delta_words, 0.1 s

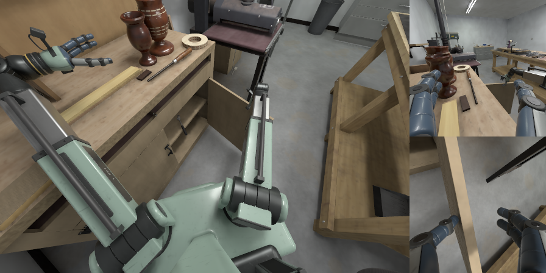R 334 685 697, 18 87 46, 74 -43 52, 69, tips 0 -43 146, 12 43 146, -12 43 146. L -368 244 507, 76 7 65, 64 9 -76, 126, tips 0 75 145, 12 -74 147, -12 -74 147. Camera 967, 0 85 53, 100 0 0

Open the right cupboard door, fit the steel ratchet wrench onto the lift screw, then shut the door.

R right 37 up 4 away 34 tipaway 3 ccw 6 tipright 7 open 1t500499500i500500500m500500500 L right 0
